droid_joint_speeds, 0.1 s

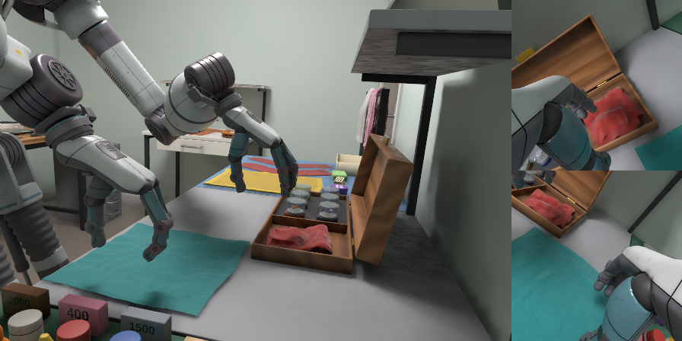R joints 87 79 -120 135 10 -59 97, 433 -330 856, 0 0 -100, 99 -15 0, 74, tips 21 11 153, 30 105 155, 6 106 155. L joints 49 15 -56 107 9 -90 53, 624 -105 900, 0 -1 -100, -99 12 0, 76, tips 22 -27 154, 29 -124 155, 6 -124 154. Torso joints 541. Camera 648 -844 1096, -3 98 -22, 100 5 6

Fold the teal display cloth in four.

[-0.01, 0.00, 0.00, -0.03, 0.00, 0.03, 0.00, 0.39, 0.000, 0.000, 0.000, 0.000, 0.000, 0.000, 0.000, 0.000, 0.000, -0.08, -0.02, -0.07, 0.09, -0.06, -0.02, 0.01, 0.30, 0.000, 0.000, 0.000, 0.000, 0.034, 0.001, 0.000, 0.040, 0.000, 0.000]
